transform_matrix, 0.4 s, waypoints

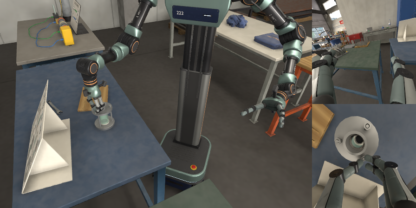R 550 -357 138, 0 0 -100, 29 96 0, 2, tips 0 -10 145, 12 9 146, -12 10 146. L 468 381 247, 91 -40 -7, -41 -87 -28, 126, tips 0 75 145, 12 -74 147, -12 -74 147. Base. Camera 1235 228 808, -75 -29 -60, -36 93 0
right matrix: -0.956 0.293 0.000 0.550 0.293 0.956 0.000 -0.357 0.000 0.000 -1.000 0.138; gripper: 0.002; thumb: 0.000 -0.010 0.145; index: 0.012 0.009 0.146; middle: -0.012 0.010 0.146
left matrix: -0.050 -0.406 0.913 0.468 -0.282 -0.871 -0.402 0.381 0.958 -0.277 -0.071 0.247; gripper: 0.126; thumb: 0.000 0.075 0.145; index: 0.012 -0.074 0.147; middle: -0.012 -0.074 0.147
base: 0.000 0.000 0.000

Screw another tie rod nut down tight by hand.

right matrix: -0.996 -0.093 0.005 0.550 -0.093 0.996 0.004 -0.355 -0.006 0.004 -1.000 0.129; gripper: 0.005; thumb: 0.000 -0.012 0.146; index: 0.012 0.011 0.147
left matrix: -0.050 -0.406 0.913 0.468 -0.282 -0.871 -0.403 0.381 0.958 -0.277 -0.071 0.247
